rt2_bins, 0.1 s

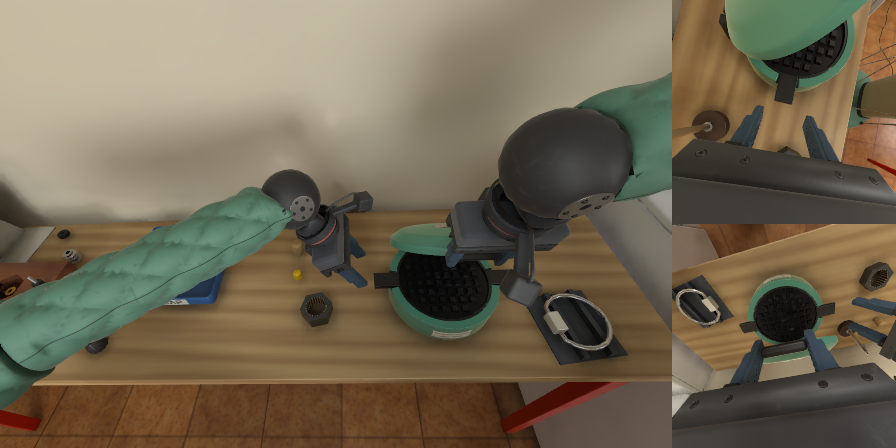R 500 105 232, 25 0 -97, 0 100 0, 56. L 570 270 112, 1 -47 -88, -100 -1 0, 56. Camera 243 274 601, 67 6 -74, 1 -100 -7

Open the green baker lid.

0 144 128 139 128 128 128 134 128 128 128 128 128 128 125
